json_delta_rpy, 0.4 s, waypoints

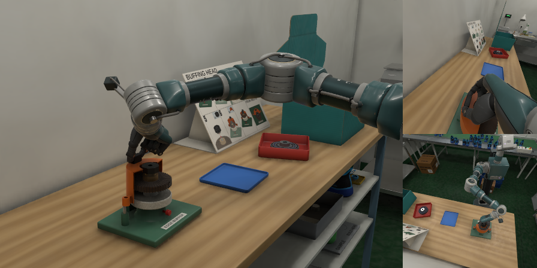R 690 -158 164, 48 -7 -87, -13 -99 0, 15, tips 15 27 124, 15 68 125, 7 45 63, -10 43 55, -22 42 51. Base. Camera 160 743 538, 36 -89 -29, -93 -38 1

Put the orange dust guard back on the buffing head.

{"arm": {"position": {"x": -0.4, "y": 1.1, "z": -12.1}, "rotation": {"roll": -0.1, "pitch": 0.2, "yaw": 0.0}, "grip": 0.01, "thumb": {"thumb_x": 0.2, "thumb_y": 19.5, "thumb_z": -5.2}, "index": {"index_x": 3.6, "index_y": -21.5, "index_z": -7.0}, "middle": {"middle_x": 0.0, "middle_y": 0.0, "middle_z": -0.1}, "ring": {"ring_x": -0.1, "ring_y": 0.3, "ring_z": -0.1}, "little": {"little_x": 0.4, "little_y": 0.0, "little_z": -0.1}}, "base": {"forward": 0.0, "left": -0.1, "turn_left": 0.0}}
